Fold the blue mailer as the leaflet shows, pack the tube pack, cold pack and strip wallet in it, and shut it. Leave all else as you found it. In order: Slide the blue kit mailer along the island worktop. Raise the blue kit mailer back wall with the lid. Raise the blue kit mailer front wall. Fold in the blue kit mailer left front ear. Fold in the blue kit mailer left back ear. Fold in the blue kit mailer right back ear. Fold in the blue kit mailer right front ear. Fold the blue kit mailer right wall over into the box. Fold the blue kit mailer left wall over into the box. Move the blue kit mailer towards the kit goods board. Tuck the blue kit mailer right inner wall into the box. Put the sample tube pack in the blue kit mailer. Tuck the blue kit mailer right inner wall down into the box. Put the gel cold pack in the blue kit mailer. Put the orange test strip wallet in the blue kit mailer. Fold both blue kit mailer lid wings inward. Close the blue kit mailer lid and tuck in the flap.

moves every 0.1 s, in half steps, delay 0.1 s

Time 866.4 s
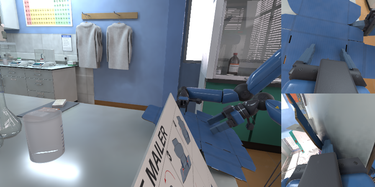C516 R556594445475538411510593536000e643561465 L582593421424562521527500596084e661576339

L500518500
L502524500
L502528500
L504532498
L504532496
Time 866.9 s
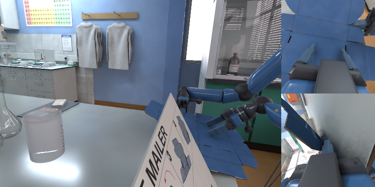C516 R557594445475538411510593536000e643561465 L582595422423560522527500596084e661576339

L502532496
L500532496
hold
hold
R504492498494500502500
